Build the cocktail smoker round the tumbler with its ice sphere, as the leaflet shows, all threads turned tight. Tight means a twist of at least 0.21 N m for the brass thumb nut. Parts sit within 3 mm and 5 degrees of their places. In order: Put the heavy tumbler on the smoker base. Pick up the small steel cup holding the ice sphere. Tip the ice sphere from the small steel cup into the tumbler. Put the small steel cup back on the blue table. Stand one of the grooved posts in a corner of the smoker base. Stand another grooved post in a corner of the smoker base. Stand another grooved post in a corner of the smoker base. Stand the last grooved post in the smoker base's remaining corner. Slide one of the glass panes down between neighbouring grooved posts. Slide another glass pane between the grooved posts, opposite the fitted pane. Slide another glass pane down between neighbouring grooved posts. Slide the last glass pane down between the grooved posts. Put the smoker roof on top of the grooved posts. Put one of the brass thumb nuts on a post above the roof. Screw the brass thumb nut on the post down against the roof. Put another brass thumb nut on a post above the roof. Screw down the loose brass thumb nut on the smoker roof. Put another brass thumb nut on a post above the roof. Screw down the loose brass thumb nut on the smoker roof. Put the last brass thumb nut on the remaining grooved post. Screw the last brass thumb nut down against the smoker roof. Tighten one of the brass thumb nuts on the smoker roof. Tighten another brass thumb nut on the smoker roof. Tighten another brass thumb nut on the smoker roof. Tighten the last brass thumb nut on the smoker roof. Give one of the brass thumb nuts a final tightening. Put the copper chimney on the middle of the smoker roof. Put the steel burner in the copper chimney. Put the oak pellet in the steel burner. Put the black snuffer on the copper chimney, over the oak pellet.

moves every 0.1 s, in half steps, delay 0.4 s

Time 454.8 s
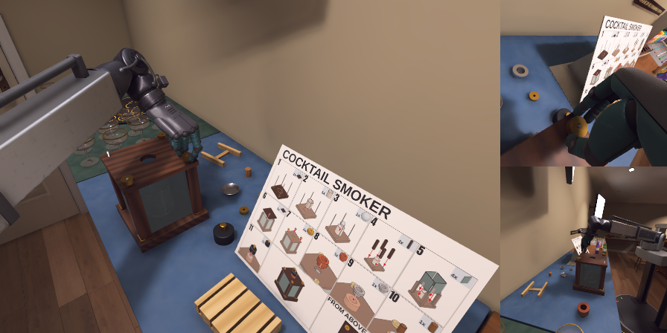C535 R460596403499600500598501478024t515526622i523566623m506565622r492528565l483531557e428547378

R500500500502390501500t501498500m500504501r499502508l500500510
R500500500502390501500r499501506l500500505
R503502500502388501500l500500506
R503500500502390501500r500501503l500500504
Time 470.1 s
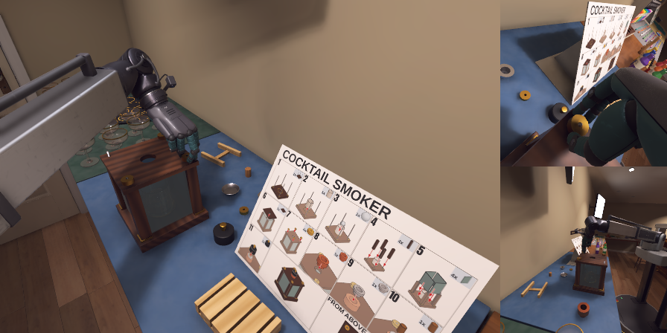C535 R460597403500600501578501438020t515529622i524564623m506564622r492529564l483531556e431548392

R503498500500448500500t500499500i500501500m500501500r500499500
R503498500500412500500r499500500
R503498500500394500500t499499500i501501500m500501500r500501500
R503498500500388500500i500501500m500501500r500501500
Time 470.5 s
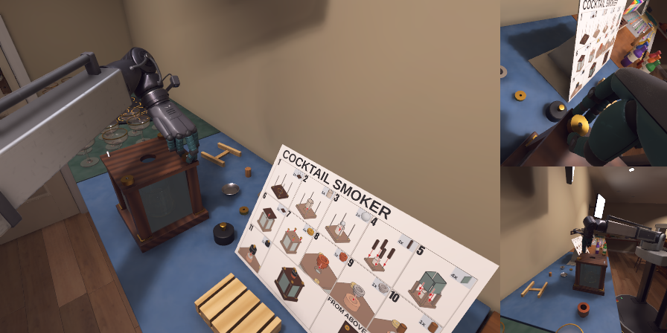C535 R460597403500600500579501439020t515529622i523564623m506564622r492529564l483531556e431548391

R501500498503390500500t499498500i500503500m500503500
R501500498503392500500t500496499i500505500m500505500r500500503l500499504
R503500500500390500500i500505500r499500507l500500504
R502500501502390501500t500498500i500504500m500503501r499501506l500500509
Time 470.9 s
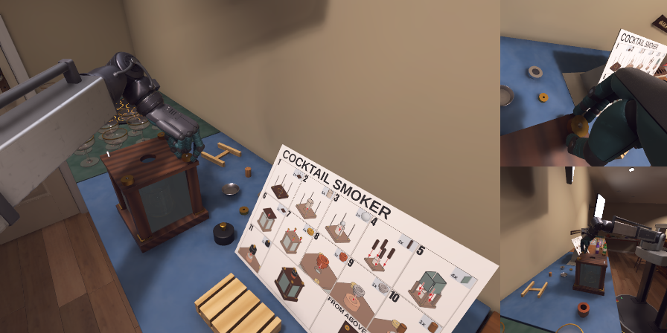C535 R460597403499600499600501499025t515526622i524566623m506566622r492529564l483531557e428548372

R502500501502390501500l500500505
R503498500502390501500m500501500r500502507l500501508
R503498500502390501500m500501500r500500505
R503498500502390501500r500501504l500501505
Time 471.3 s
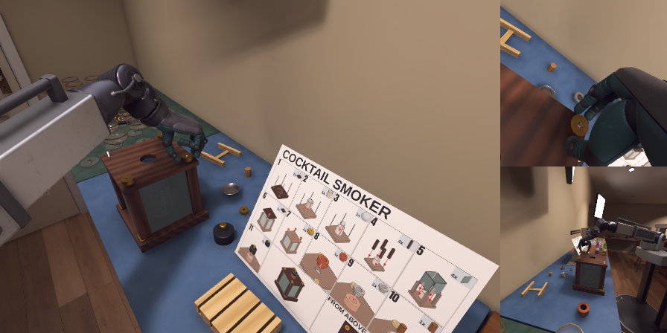C535 R460597403500600498568502573033t515523621i524570623m506570622r492529569l483531560e438548356

R503500500500390503500r500500502
R503498500500396503500l500501502
R502498501500432503500
hold
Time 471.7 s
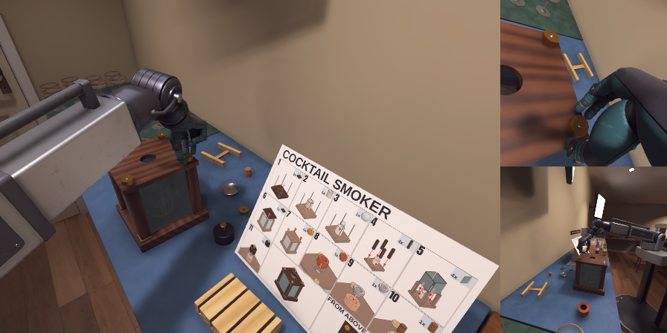C535 R460597403502600499494501600034t515523622i524572623m506572623r492531577l482531568e456548354

hold
hold
Rt500502500i500498500m500498500
Rt500506500i500495500m500495500
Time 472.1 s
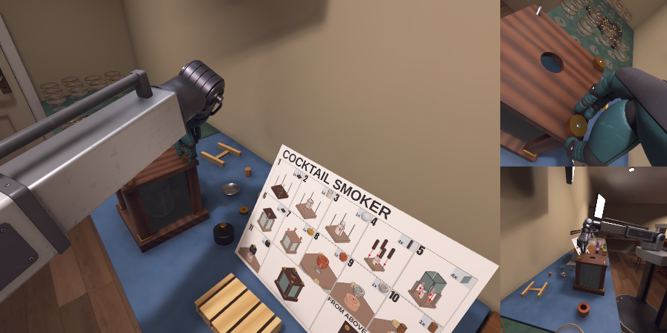C535 R460597403502600500438501579034t515523622i524572623m506572623r492531578l482532570e467548361

Rm500495500
Rt500505500i500495500m500495500
Rt500501500i500499500m500499500
R503500500499504502500t501506498i499498500m500498499r500500498l500500499
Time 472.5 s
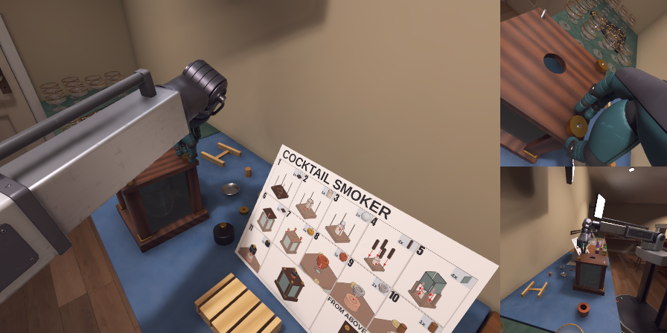C535 R460596403501600500438501579031t515524622i524570623m506570623r492531578l482532570e467548362

R503500500499524502500t501512496i499496499m500496498r500499496l501499497
R503500500502544501500t502518494i499492498m500493497l501499496
R500498500503554500500r500499496l502499496
R500498500500556500500t503518494i499492498m500493498r500499496l502500496
